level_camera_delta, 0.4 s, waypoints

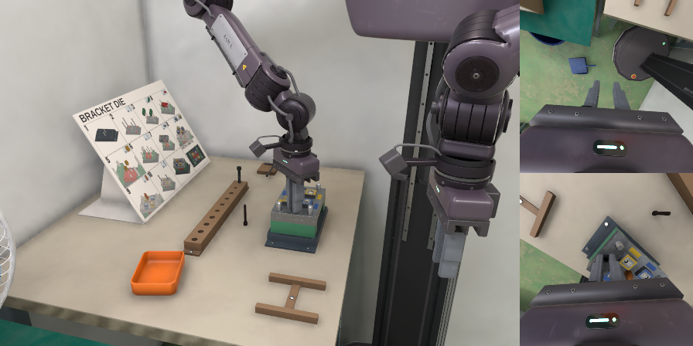R 71 441 848, 0 100 0, -48 0 88, 10. L 247 347 496, -1 100 0, 14 0 99, 24. Camera 531, 0 39 92, 100 1 0

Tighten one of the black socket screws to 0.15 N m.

R500500500501548500515 L500500500500500500500
